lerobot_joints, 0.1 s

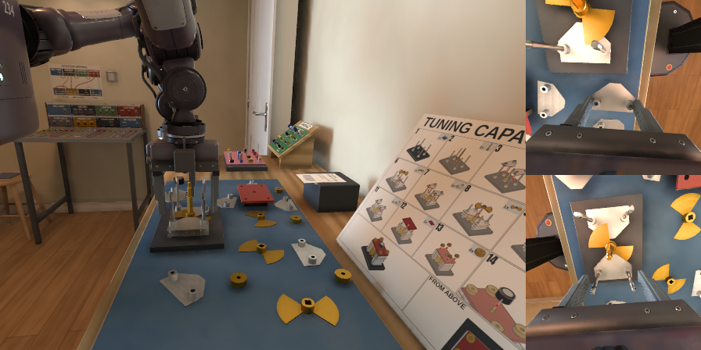R joints 111 21 -115 114 -66 11 98, 398 -52 935, 0 0 -100, 99 -12 0, 82. L joints 112 34 -125 123 -62 4 75, 375 132 899, -1 0 -100, -99 17 1, 69. Torso joints 732. Base. Camera 380 -562 1148, 29 91 -29, 96 -29 4
{"right_j1.pos": 111.1, "right_j2.pos": 20.8, "right_j3.pos": -115.2, "right_j4.pos": 113.8, "right_j5.pos": -66.3, "right_j6.pos": 11.0, "right_j7.pos": 97.9, "right_grip.pos": 75, "left_j1.pos": 112.0, "left_j2.pos": 33.6, "left_j3.pos": -125.0, "left_j4.pos": 123.1, "left_j5.pos": -61.8, "left_j6.pos": 3.7, "left_j7.pos": 74.9, "left_grip.pos": 63, "t1.pos": 731.7, "forward.pos": 0.0, "left.pos": 0.0, "turn_left.pos": 0.0}

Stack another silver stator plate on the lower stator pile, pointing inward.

{"right_j1.pos": 115.0, "right_j2.pos": 22.3, "right_j3.pos": -111.9, "right_j4.pos": 114.7, "right_j5.pos": -69.5, "right_j6.pos": 16.0, "right_j7.pos": 97.0, "right_grip.pos": 38, "left_j1.pos": 117.8, "left_j2.pos": 33.6, "left_j3.pos": -120.2, "left_j4.pos": 124.2, "left_j5.pos": -65.8, "left_j6.pos": 11.4, "left_j7.pos": 77.3, "left_grip.pos": 59, "t1.pos": 730.2, "forward.pos": 0.1, "left.pos": -0.1, "turn_left.pos": 0.0}
